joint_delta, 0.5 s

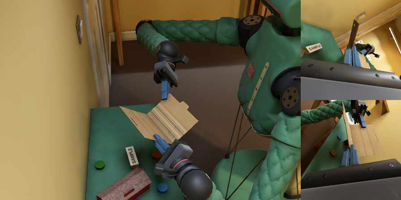R joints 76 36 -66 135 -116 42 -37, 551 136 205, 21 92 -32, 47 19 86, 0. L joints 23 24 24 126 -77 84 24, 613 334 207, 38 -92 1, -62 -25 75, 0. Torso joints 455. Camera 719 1082 1008, -9 -76 -65, -99 15 -3

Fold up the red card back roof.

R529491500472615536518501 L501474523547501526225499
